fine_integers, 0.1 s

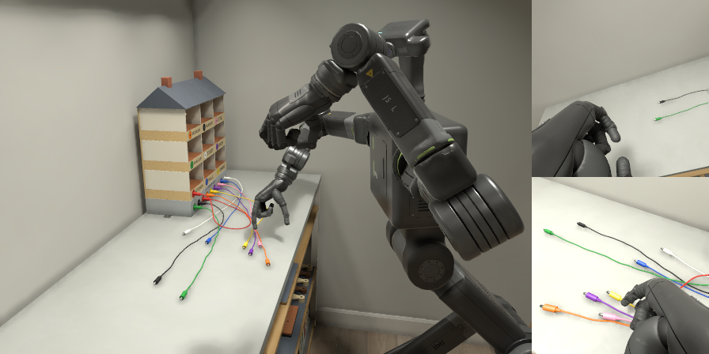R 373 -122 66, -13 47 -87, 99 1 -14, 56, tips 15 -2 124, 15 95 125, 6 43 74, -10 40 66, -21 39 60. L 335 327 401, 0 -29 -96, -100 0 0, 10, tips 17 -29 106, 18 -65 108, 6 -43 74, -10 -40 66, -21 -39 59. Base. Camera 365 1132 602, 2 -95 -30, -100 -1 -1
37320,-12225,6562,-19112,-18659,-3401,5587,1483,-161,12432,1548,9528,12547,639,4323,7406,-971,4012,6571,-2144,3874,5958,33476,32731,40075,20606,-20634,3098,1030,1733,-2895,10595,1777,-6521,10772,626,-4329,7419,-986,-4019,6588,-2148,-3863,5906,0,0,0

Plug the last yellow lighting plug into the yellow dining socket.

37814,-11413,4796,-18870,-18885,-3322,5564,1488,-159,12436,1552,9525,12549,640,4325,7417,-977,4008,6536,-2124,3869,5964,33506,32741,40060,20596,-20624,3089,1050,1675,-2935,10606,1799,-6542,10788,625,-4336,7436,-988,-4034,6530,-2113,-3844,5836,11,-5,2
